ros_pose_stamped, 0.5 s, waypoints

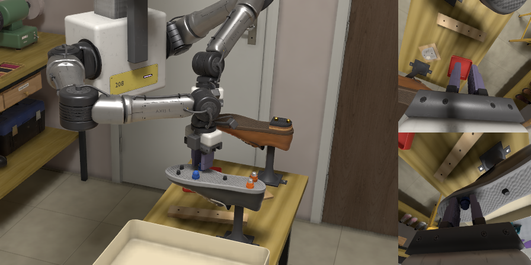R 552 -149 222, 0 0 -100, 100 1 0, 24. L 442 -21 270, 18 -19 -96, -71 -70 0, 18. Base. Camera 1586 -1257 1004, -63 66 -42, 72 70 3
right_pose: {position: {x: 0.5521, y: -0.1488, z: 0.2217}, orientation: {x: -0.703, y: -0.711, z: -0.001, w: 0.003}}
right_gripper: {position: 0.0238}
left_pose: {position: {x: 0.4424, y: -0.0209, z: 0.2702}, orientation: {x: 0.915, y: -0.381, z: 0.123, w: 0.053}}
left_gripper: {position: 0.0181}
base: {forward: 0.0000, left: 0.0000, turn_left: 0.000}

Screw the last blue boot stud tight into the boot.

right_pose: {position: {x: 0.5524, y: -0.1487, z: 0.2220}, orientation: {x: -0.225, y: -0.974, z: 0.001, w: 0.003}}
left_pose: {position: {x: 0.4422, y: -0.0209, z: 0.2703}, orientation: {x: 0.915, y: -0.381, z: 0.123, w: 0.053}}
base: {forward: 0.0002, left: 0.0001, turn_left: 0.000}
